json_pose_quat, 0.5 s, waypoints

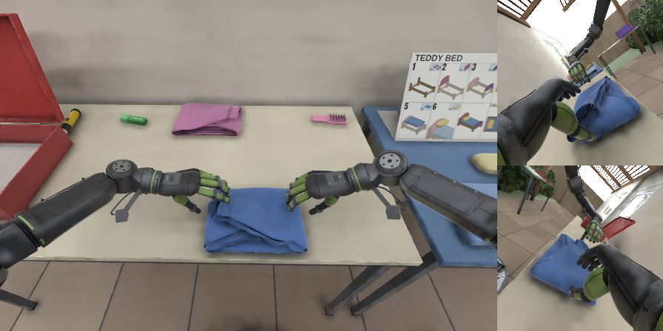R 434 -139 78, -1 40 -92, -1 92 40, 48, tips 15 15 124, 21 78 125, 4 78 125, -12 78 121, -28 81 109. L 447 99 78, -1 -61 -79, 1 79 -61, 90, tips 15 6 125, 21 -100 126, 4 -99 125, -13 -100 121, -27 -96 106. Base. Head 0 48. Camera 102 0 614, 67 0 -74, 0 -100 0
{"right": {"position": [0.434, -0.139, 0.078], "rotation": [0.003, 0.006, -0.979, -0.204], "gripper": 0.048, "thumb": [0.015, 0.015, 0.124], "index": [0.021, 0.078, 0.125], "middle": [0.004, 0.078, 0.125], "ring": [-0.012, 0.078, 0.121], "little": [-0.028, 0.081, 0.109]}, "left": {"position": [0.447, 0.099, 0.078], "rotation": [0.003, -0.009, -0.947, 0.321], "gripper": 0.090, "thumb": [0.015, 0.006, 0.125], "index": [0.021, -0.100, 0.126], "middle": [0.004, -0.099, 0.125], "ring": [-0.013, -0.100, 0.121], "little": [-0.027, -0.096, 0.106]}, "base": [0.000, 0.000, 0.000], "head": [0.001, 0.837]}

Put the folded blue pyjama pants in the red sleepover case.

{"right": {"position": [0.433, -0.137, 0.031], "rotation": [0.002, 0.011, -0.978, -0.209], "middle": [0.004, 0.079, 0.125], "ring": [-0.012, 0.079, 0.121], "little": [-0.028, 0.080, 0.109]}, "left": {"position": [0.447, 0.094, 0.051], "rotation": [0.004, -0.009, -0.945, 0.327], "middle": [0.004, -0.099, 0.126], "little": [-0.028, -0.099, 0.105]}}
